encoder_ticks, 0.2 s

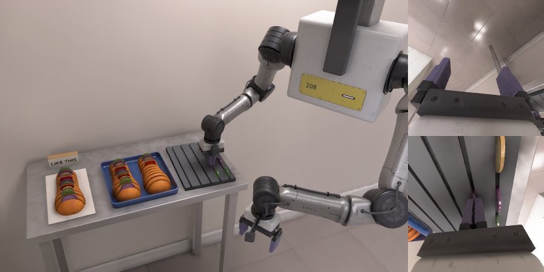R joints -43 22 17 121 28 -82 120, 148 -412 41, 0 0 -100, -85 53 -1, 2. L joints 36 10 -62 87 36 -97 60, 450 -3 106, 0 0 -100, 0 -100 0, 94. Torso joints 561. Camera 1164 311 917, -68 -51 -52, -62 78 4
1564,2301,2241,3422,2364,1117,3410,2,2455,2158,1348,3043,2454,943,2730,94,561

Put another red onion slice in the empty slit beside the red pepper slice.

1556,2309,2256,3456,2377,1089,3414,5,2456,2157,1348,3043,2454,943,2730,94,561
